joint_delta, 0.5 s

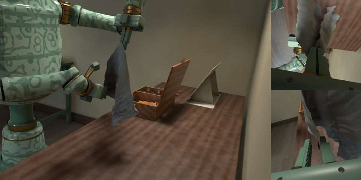R joints 41 25 -63 96 104 -54 -35, 393 69 228, -4 89 -46, 100 3 -4, 20. L joints 78 36 -57 99 134 -117 7, 459 112 426, -1 -41 -91, 100 -7 2, 2. Torso joints 482. Base. Camera 903 -681 516, -41 87 -28, 89 45 7

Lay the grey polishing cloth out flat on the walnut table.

R515512495512497488526481 L505496494495500494501498 B500500500
